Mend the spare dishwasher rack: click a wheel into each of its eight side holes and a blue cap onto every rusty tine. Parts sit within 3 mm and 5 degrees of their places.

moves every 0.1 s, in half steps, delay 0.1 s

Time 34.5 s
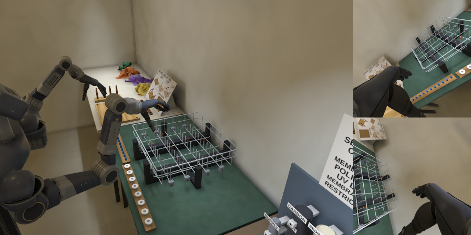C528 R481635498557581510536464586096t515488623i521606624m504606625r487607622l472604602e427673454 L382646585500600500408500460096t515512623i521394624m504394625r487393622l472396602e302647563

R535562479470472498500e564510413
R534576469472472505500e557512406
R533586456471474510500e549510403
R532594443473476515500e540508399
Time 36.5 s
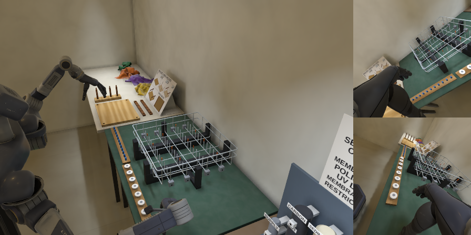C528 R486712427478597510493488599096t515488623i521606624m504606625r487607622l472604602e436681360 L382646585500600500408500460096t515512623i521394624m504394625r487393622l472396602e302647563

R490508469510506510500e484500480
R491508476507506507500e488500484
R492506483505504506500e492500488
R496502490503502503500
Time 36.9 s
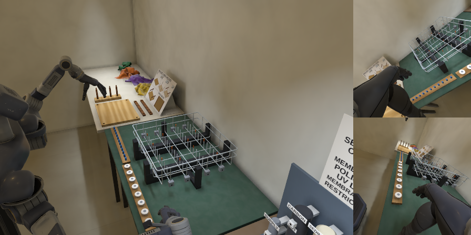C528 R483715419470593519501480598096t515488623i521606624m504606625r487607622l472604602e432681354 L382646585500600500408500460096t515512623i521394624m504394625r487393622l472396602e302647563

hold
R499498499
hold
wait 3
R496498498
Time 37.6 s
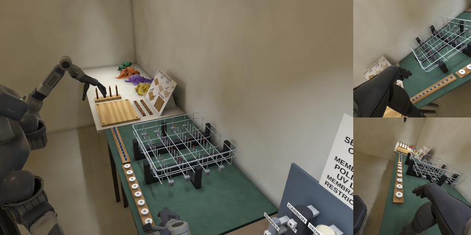C528 R483715419469593520501479598096t515488623i521606624m504606625r487607622l472604602e432681353 L382646585500600500408500460096t515512623i521394624m504394625r487393622l472396602e302647563

hold
hold
hold
R499484499497514503500
R500466497493528504500
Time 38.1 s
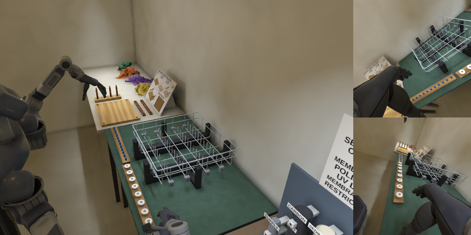C528 R482715419469593520501479598096t515488623i521606624m504606625r487607622l472604602e431681353 L382646585500600500408500460096t515512623i521394624m504394625r487393622l472396602e302647563

R500450492490538504500
R502442487487548504500e472464458
R505440485486552505500e468454456
R506444480486552505500
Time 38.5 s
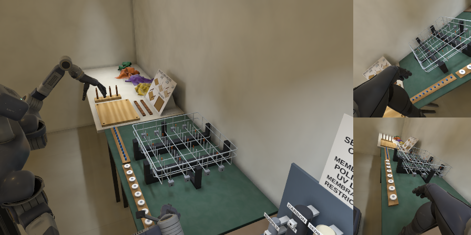C528 R483705417472594521530487595096t515488623i521606624m504606625r487607622l472604602e426676346 L382646585500600500408500460096t515512623i521394624m504394625r487393622l472396602e302647563

R511448476486554505500
R512450472486554505500
R514454465486552505500e478434477
R517456462486552505500
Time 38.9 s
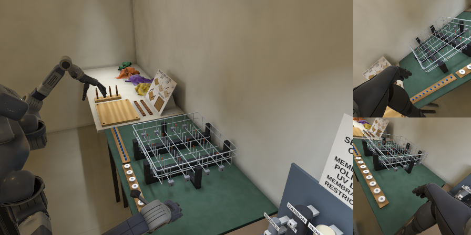C528 R486693412477595521566499576096t515488623i521606624m504606625r487607622l472604602e420665339 L382646585500600500408500460096t515512623i521394624m504394625r487393622l472396602e302647563

R518460458486552505500
R520466457486550505500
R517474462489540502500
R512482472491528503500e494462503
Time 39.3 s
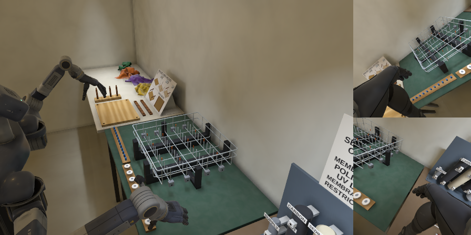C528 R490685403481597518589509544096t515488623i521606624m504606625r487607622l472604602e416651336 L382646585500600500408500460096t515512623i521394624m504394625r487393622l472396602e303647563

R505492485496514501500e496476501
R500496494
hold
hold
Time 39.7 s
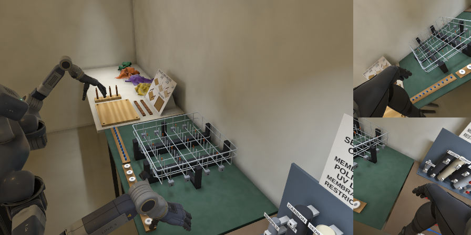C528 R492682399483597517594511531096t515488623i521606624m504606625r487607622l472604602e414645336 L382646585500600500408500460096t515512623i521394624m504394625r487393622l472396602e303647563

hold
R499490501e504492502 L499488499e500490500
R497472500e504474502 L499472499e500472500
R499458499e501460501 L499458499e500460500
R497454497e501458501 L496454498e503458500
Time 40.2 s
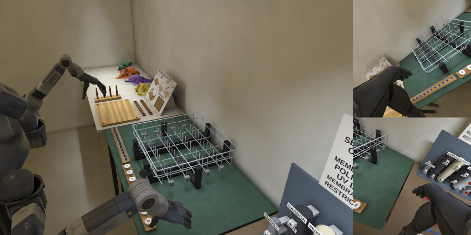C528 R492679400483597517594511532096t515488623i521606624m504606625r487607622l472604602e415643336 L383643585500600500408500460096t515512623i521394624m504394625r487393622l472396602e303644563

R499456499e503462503 L496456498e504460502
R499466499e503466500 L499466499e501466501
R497484500e501478499 L499482499e501480501
Le497496500
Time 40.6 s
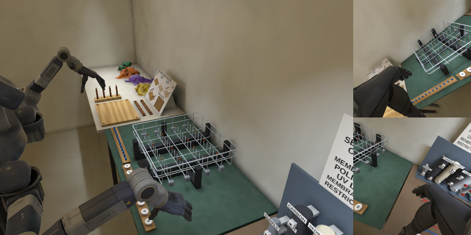C528 R492670399483597517594511532096t515488623i521606624m504606625r487607622l472604602e415634337 L382634585500600500408500460096t515512623i521394624m504394625r487393622l472396602e303635563

hold
hold
L499498499
hold
Re510522502
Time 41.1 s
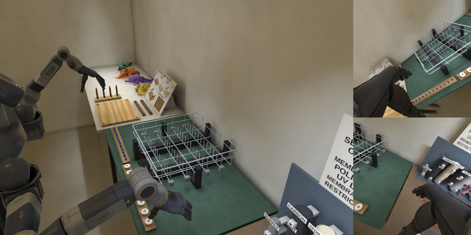C528 R492670399483597517594511532096t515488623i521606624m504606625r487607622l472604602e414633336 L382633585500600500408500460096t515512623i521394624m504394625r487393622l472396602e302634563

Re515546502
Re518556505
Re524560511
Re521554513
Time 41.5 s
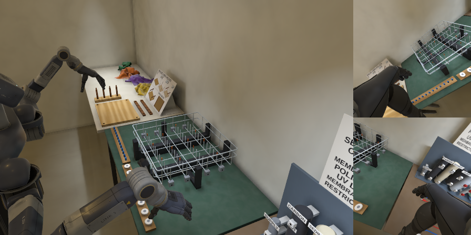C528 R492670399483597517594511532096t515488623i521606624m504606625r487607622l472604602e417641337 L382634585500600500408500460096t515512623i521394624m504394625r487393622l472396602e303634563

L497500500
Re508510506
hold
hold
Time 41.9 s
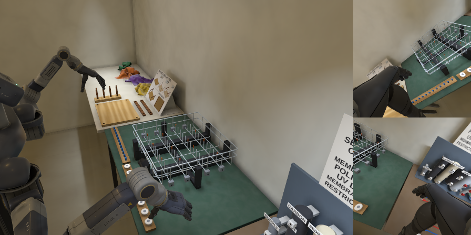C528 R492670399483597517594511532096t515488623i521606624m504606625r487607622l472604602e420649338 L382634585500600500408500460096t515512623i521394624m504394625r487393622l472396602e302634563

hold
hold
Le515514510
Le532530519
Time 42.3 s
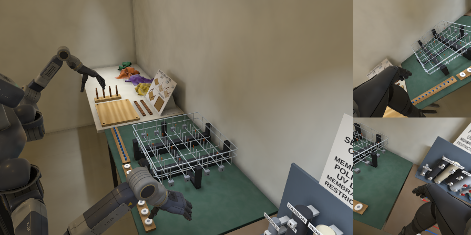C528 R492670399483597517594511532096t515488623i521606624m504606625r487607622l472604602e420649338 L382633585500600500408500460096t515512623i521394624m504394625r487393622l472396602e304636564

Le539538521
hold
R499498499 Le514510506
hold
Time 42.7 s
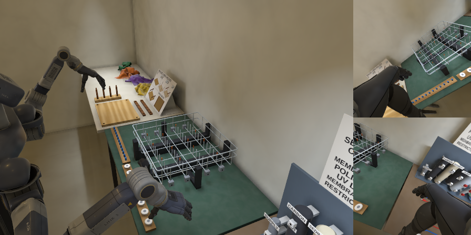C528 R492670399483597517594511532096t515488623i521606624m504606625r487607622l472604602e420649338 L383634585500600500408500460096t515512623i521394624m504394625r487393622l472396602e309641567

hold
hold
hold
B502500500
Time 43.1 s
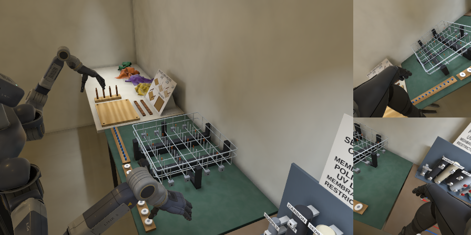C528 R492670399483597517594511532096t515488623i521606624m504606625r487607622l472604602e420649338 L382633585500600500408500460096t515512623i521394624m504394625r487393622l472396602e310641567

B509499500
B518498499
B528497498
B536496498
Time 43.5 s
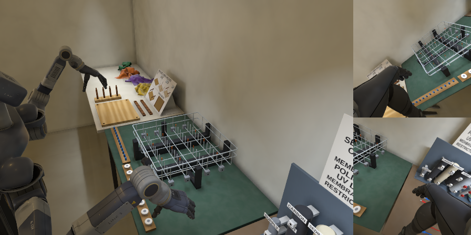C528 R496669400483597517594511531096t515488623i521606624m504606625r487607622l472604602e423649340 L387633586500600500408500460096t515512623i521394624m504394625r487393622l472396602e313641568

B543494498
B549494498
B552494498
B554494497
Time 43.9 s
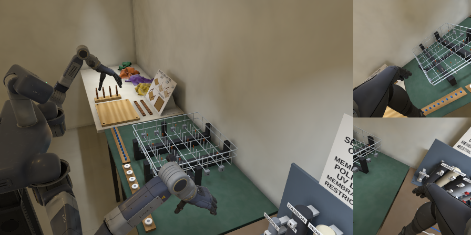C528 R517670405483597517594511531096t515488623i521606624m504606625r487607622l472604602e441649344 L408633592500600500408500461096t515512623i521394624m504394625r487393622l472396602e332641574

B555493497
B554493497
B551494498
B546495498
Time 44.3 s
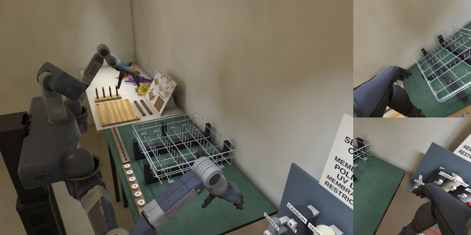C528 R543670412483597517595512530096t515488623i521606624m504606625r487607622l472604602e468649352 L436634599500600500408500461096t515512623i521394624m504394625r487393622l472396602e362641582

B541495498
B533496498
B525497499
B516498499
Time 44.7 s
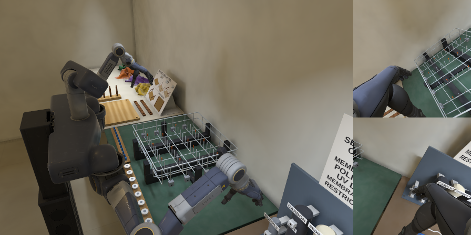C528 R556670415483597517595512530096t515488623i521606624m504606625r487607622l472604602e480649355 L451634603500600500408500462096t515512623i521394624m504394625r487393622l472396602e375641586

hold
hold
hold
hold
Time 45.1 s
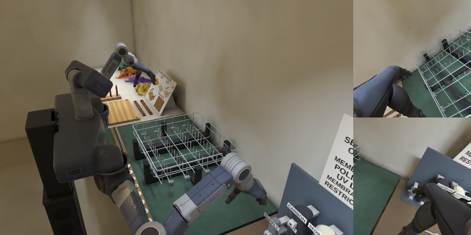C528 R558670415483597517595511529096t515488623i521606624m504606625r487607622l472604602e484649356 L453633603500600500408500462096t515512623i521394624m504394625r487393622l472396602e379641587

hold
hold
hold
hold
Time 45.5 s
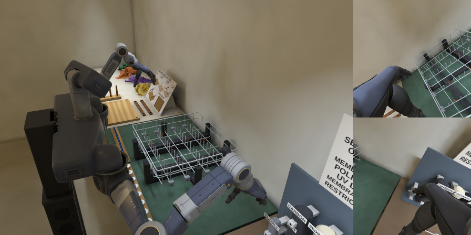C528 R559670415483597517595511529096t515488623i521606624m504606625r487607622l472604602e484649356 L453634604500600500407500462096t515512623i521394624m504394625r487393622l472396602e380641587

hold
hold
R500500500i501500500r500494501l500499500
Ri502500500m501500500r500467498l502482507
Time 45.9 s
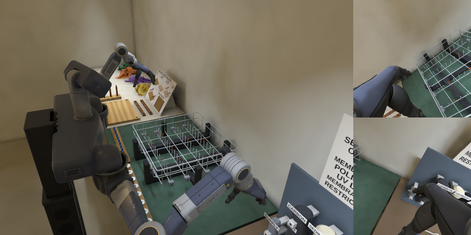C528 R558670415483597517595511529096t515488623i521606624m504606625r487607622l472604602e484649356 L453633603500600500408500462096t515512623i521394624m504394625r487393622l472396602e380641587

Rm502500500r502438474l505451500 L500500500
Ri502500500r502445453l507438474
Rr503469452l505456455
Rl503484459
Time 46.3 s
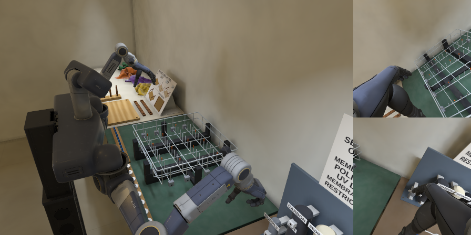C528 R559670415483597517595511529096t515488623i523605624m506606625r490542587l477544592e484649356 L453634604500600500408500462096t515512623i521394624m504394625r487393622l472396602e380641587

Rr500499491l500499479
hold
R481502509501492499500t500507501i500490501m500492500r500501496l501500498
R445506532502474496500t500512501i500485501m500488500
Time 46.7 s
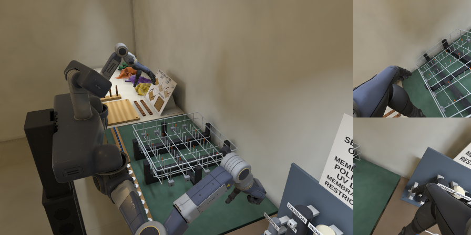C528 R558670416483597517595511530096t515488623i524605624m506606625r490540570l478538560e484649356 L453634604500600500408500462096t515512623i521394624m504394625r487393622l472396602e380641587

R415508552499460493500t500512501i500486500m500488500
R397512563500452492500t500513500i500489500m500488500e482528492
R392514568502448493500t500512500i500488500m500488500e483526494
R390516570502448493500t500513500i500489500m500488500e492530500
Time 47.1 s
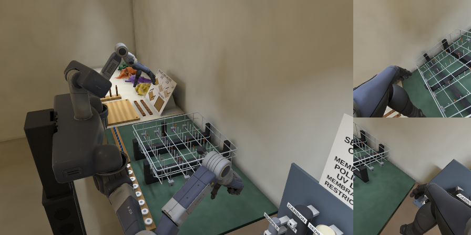C528 R536673430484598511578506562066t515506624i524585625m506588625r490541567l479539560e479656354 L453633604500600500407500462096t515512623i521394624m504394625r487393622l472396602e380641587

R392516568502448493500t500510500i500495500m500489500e500530506
R390518567502448493500t500504500i500497500m500495500e507528510
R389518568502448493500t500503500m501496500e514522512
R389518568502450493500t500502500i500497500r500500499l500500499
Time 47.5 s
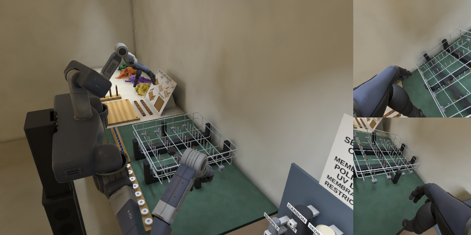C528 R515677443486599506552502585049t515514624i524579625m506579625r490541567l479539560e479661355 L453634604500600500408500462096t515512623i521394624m504394625r487393622l472396602e380641587

R392520568502452493500t501514498i499492499m500492498r500500497l500500498
R392522568502452493500t500502500i500498500m500498500r500500499l500500499
R393524567500454494500t500498500i500502500m500501500l500500501e555500544
R392526566500456494500m500504501l500500501e565492557
